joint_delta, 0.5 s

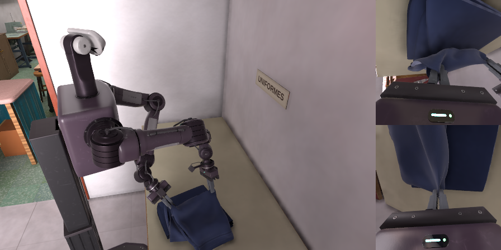R joints 84 -2 -131 60 -69 5 -27, 519 -126 118, 1 -34 -94, -4 94 -34, 4. L joints 73 0 -144 105 15 -54 73, 301 -133 113, 45 -56 -70, 89 31 33, 4. Torso joints 902. Base. Camera 46 -874 1033, 36 78 -52, 90 -43 -1

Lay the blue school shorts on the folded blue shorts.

R502511499509508497496496 L492499516493476500505496 B495565503
